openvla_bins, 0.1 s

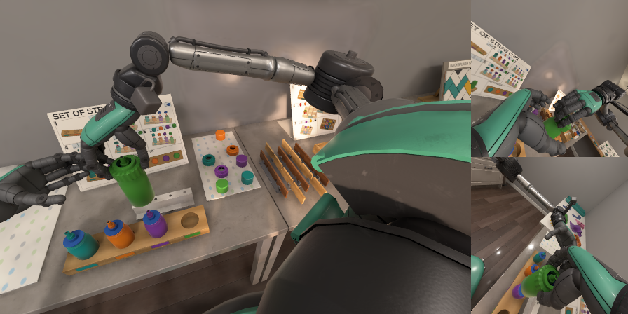R -220 22 378, -2 73 68, -93 24 -27, 50, tips 15 11 125, 21 76 125, 4 78 125, -13 71 122, -28 88 109. L -307 37 355, 99 -8 10, 13 68 -72, 83, tips 15 2 125, 21 -96 125, 4 -96 125, -12 -97 122, -27 -95 107. Base. Head -44 42. Camera 614, 1 -73 -68

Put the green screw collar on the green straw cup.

126 126 124 128 117 118 95 128 128 128 128 128 128 128 128 128 128 128 128 128 128 128 128 128 128 128 128 128 224 128 128 128 128 128 128 128 128 128 128 128 128 128 128 128 128 128 128 128 128
